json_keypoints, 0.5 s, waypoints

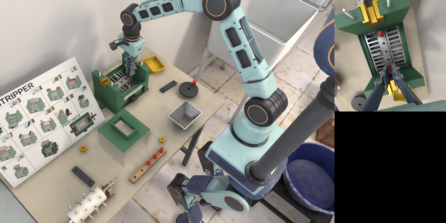R 597 56 875, -1 0 -100, 100 -1 -1, 11. Base. Camera -7 683 1749, 31 -52 -80, -75 -64 13
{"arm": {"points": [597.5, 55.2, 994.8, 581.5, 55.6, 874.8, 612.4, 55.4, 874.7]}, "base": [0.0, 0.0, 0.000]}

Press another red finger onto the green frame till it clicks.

{"arm": {"points": [597.7, 55.2, 981.0, 587.2, 55.6, 861.0, 607.2, 55.4, 861.0]}, "base": [-0.2, 0.1, 0.000]}
